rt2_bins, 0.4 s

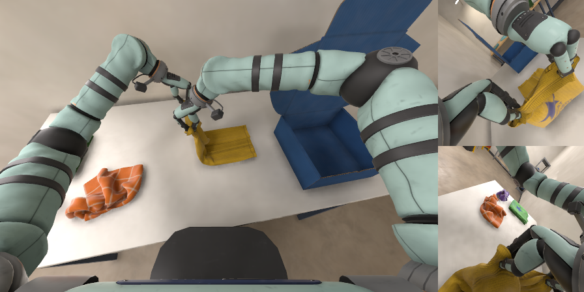R 454 101 201, 0 1 -100, 1 100 1, 1, tips 12 23 104, 17 36 103, 4 37 105. L 570 120 215, 1 -7 -100, -21 98 -7, 0, tips 12 -29 105, 18 -40 105, 3 -40 104. Base. Head 0 48. Camera 135 1 563, 57 0 -82, 0 -100 0

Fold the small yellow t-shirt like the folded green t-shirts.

0 131 115 137 128 128 128 255 128 128 128 128 128 128 128 128 128 130 115 137 128 128 128 255 128 128 128 128 128 128 128 128 128 128 128 128 128 128
